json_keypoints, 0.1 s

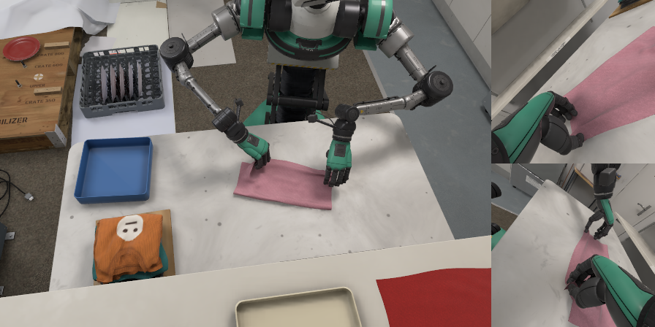R 521 -139 14, 1 1 -100, 14 99 1, 0, tips 14 47 120, 22 58 124, 4 57 124, -12 54 122, -28 56 110. L 566 104 22, 10 0 -99, -99 6 -10, 35, tips 15 -22 124, 21 -72 126, 4 -71 126, -13 -72 122, -28 -73 109. Base. Camera 1223 -118 1093, -53 -4 -85, -11 99 2
{"right": {"points": [520.0, -139.7, 133.9, 519.6, -148.8, 13.8, 522.5, -129.0, 14.0], "thumb": [14.0, 47.5, 120.4], "index": [21.5, 57.7, 124.4], "middle": [4.0, 57.3, 124.1], "ring": [-12.1, 53.8, 121.6], "little": [-27.6, 56.4, 109.6]}, "left": {"points": [553.8, 104.1, 141.4, 539.2, 105.1, 19.3, 593.3, 102.0, 24.9], "thumb": [15.1, -21.8, 124.3], "index": [21.1, -71.5, 125.8], "middle": [4.0, -71.1, 125.5], "ring": [-12.6, -71.6, 121.6], "little": [-28.0, -73.5, 109.0]}, "base": [0.0, 0.0, 0.000]}

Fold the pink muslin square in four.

{"right": {"points": [520.0, -139.7, 130.2, 519.2, -149.2, 10.1, 522.1, -129.4, 10.2], "thumb": [18.2, 67.4, 109.5], "index": [20.1, 42.7, 118.4], "middle": [4.5, 50.5, 121.1], "ring": [-12.1, 53.7, 121.6], "little": [-27.5, 56.3, 109.6]}, "left": {"points": [555.0, 103.6, 139.9, 540.4, 104.6, 17.8, 594.2, 101.6, 23.4], "thumb": [14.8, -21.7, 124.7], "index": [21.4, -71.3, 126.0], "middle": [4.1, -71.1, 125.5], "ring": [-12.7, -71.2, 121.6], "little": [-27.9, -73.5, 109.0]}}
